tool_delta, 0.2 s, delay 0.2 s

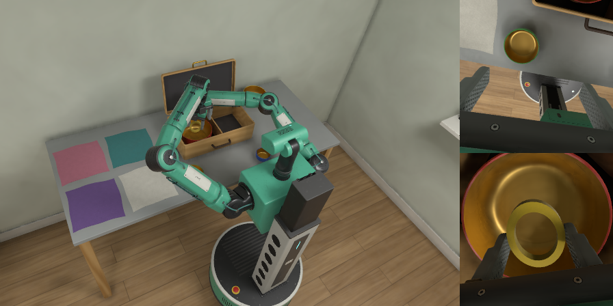R -47 1377 1407, 0 100 0, 97 0 -25, 66. L -32 1119 1180, 0 100 0, 86 0 50, 110. Base. Camera 2293, 8 75 66, 99 -11 0

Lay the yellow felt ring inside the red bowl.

R500500516500500500497 L500500500500500500500 B500500500
